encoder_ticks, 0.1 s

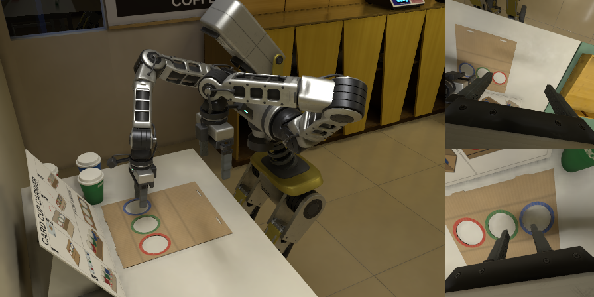R joints 112 5 -125 87 -70 59 73, 468 -6 65, 11 -1 -99, -3 -100 1, 45. L joints -15 132 41 116 135 -87 47, 329 234 293, 0 0 -100, 0 100 0, 110. Torso joints 348. Base. Camera 729 1030 854, -40 -76 -50, -88 47 0
3325,2110,624,3038,1254,2722,2874,45,1872,3555,2518,3370,3580,1053,2578,110,348,0,0,2048

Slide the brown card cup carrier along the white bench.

3320,2105,622,3039,1249,2715,2881,45,1873,3554,2518,3370,3580,1053,2578,110,348,0,0,2048
